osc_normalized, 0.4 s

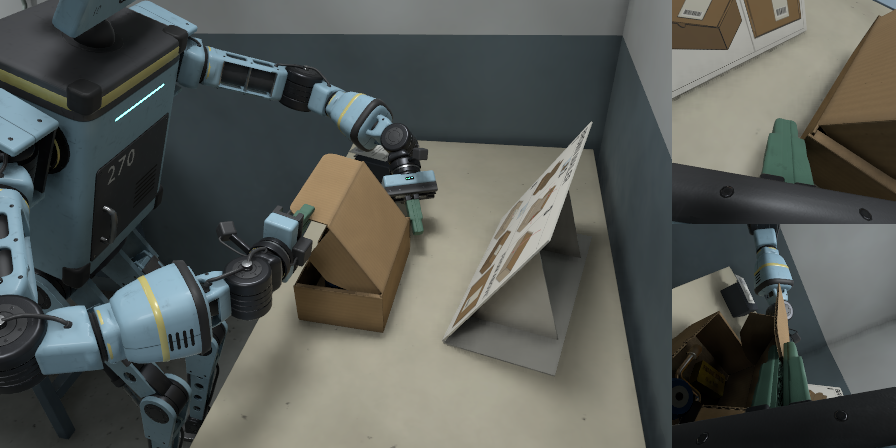R 496 -102 227, 10 99 -2, 21 0 98, 2. L 653 122 60, 31 -76 -56, -92 -39 2, 0. Base. Camera 810 -891 771, -26 79 -56, 96 27 -8

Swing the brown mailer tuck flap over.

[-0.002, 0.000, -0.089, -0.010, -0.448, 0.008, 1.00, 0.000, 0.000, 0.000, 0.000, 0.000, 0.000, 1.00, 0.000, 0.000, 0.000]
